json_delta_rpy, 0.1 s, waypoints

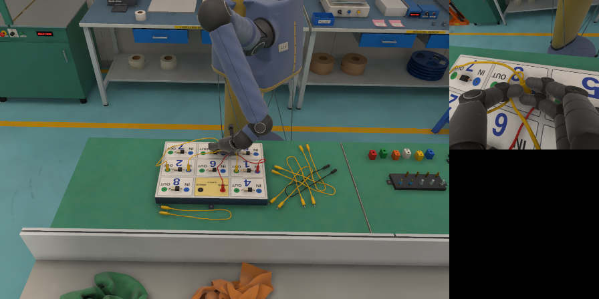R 322 -692 68, -65 19 -74, 52 81 -25, 0, tips 0 -12 159, 15 11 162, -15 2 157. Base. Camera 1167 -1550 1194, -50 53 -68, 71 70 2

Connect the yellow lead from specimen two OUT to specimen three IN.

{"arm": {"position": {"x": 5.7, "y": -0.7, "z": 0.5}, "thumb": {"thumb_x": 0.0, "thumb_y": 7.6, "thumb_z": -4.5}, "index": {"index_x": 0.0, "index_y": -9.4, "index_z": -5.0}, "middle": {"middle_x": 0.0, "middle_y": 0.4, "middle_z": 0.8}}, "base": {"forward": 0.1, "left": 0.0, "turn_left": 0.1}}
